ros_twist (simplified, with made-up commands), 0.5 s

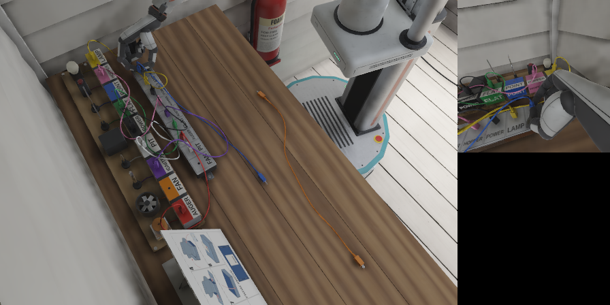R 839 -102 43, 18 64 -75, 95 -30 -2, 0, tips 24 51 154, 26 79 157, 9 64 89, -15 62 80, -31 59 72. Base. Camera 834 835 1119, -15 -44 -89, -94 34 0

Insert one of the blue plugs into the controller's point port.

twist: {linear: {x: 0.000, y: -0.001, z: -0.010}, angular: {x: 0.00, y: 0.00, z: 0.00}}
gripper: {position: 0.000}
thumb: {thumb_x: 0.000, thumb_y: -0.007, thumb_z: 0.004}
index: {index_x: -0.001, index_y: 0.008, index_z: 0.005}
middle: {middle_x: 0.000, middle_y: -0.001, middle_z: 0.004}
ring: {ring_x: 0.000, ring_y: -0.001, ring_z: 0.002}
little: {little_x: 0.000, little_y: -0.001, little_z: 0.002}
cmd_vel: {linear: {x: 0.000, y: 0.000}, angular: {z: 0.000}}
